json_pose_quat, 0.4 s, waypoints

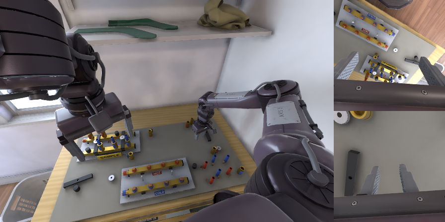R 438 -515 82, 0 0 -100, 11 99 0, 35. L 373 -44 478, 0 0 -100, 0 100 0, 110. Base. Camera 124 -52 765, 61 -42 -67, -57 -82 0
{"right": {"position": [0.438, -0.515, 0.082], "rotation": [0.001, -0.055, -0.998, 0.000], "gripper": 0.035}, "left": {"position": [0.373, -0.044, 0.478], "rotation": [0.001, 0.000, -1.000, -0.001], "gripper": 0.110}, "base": [0.000, 0.000, 0.000]}

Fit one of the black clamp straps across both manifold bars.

{"right": {"position": [0.463, -0.617, 0.064], "rotation": [-0.001, -0.239, -0.971, 0.000]}, "left": {"rotation": [0.001, 0.000, -1.000, 0.000]}}
